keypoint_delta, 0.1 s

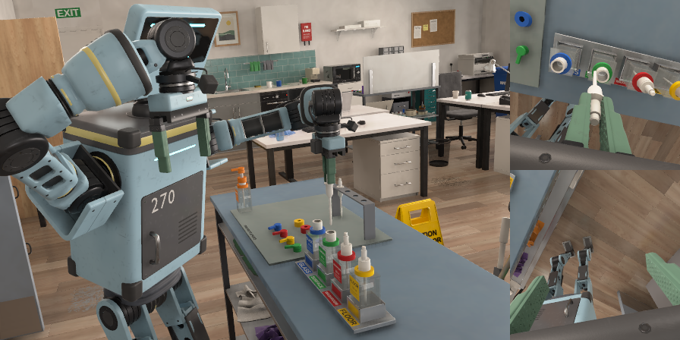R -143 181 825, 0 100 0, -49 0 -87, 110. L 174 357 1210, 0 100 2, 27 2 -96, 11. Base. Camera 1515, -2 25 97, 100 9 0

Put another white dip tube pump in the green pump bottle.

R500499501499501499499501499 L495503484497500510503501489 B500500500
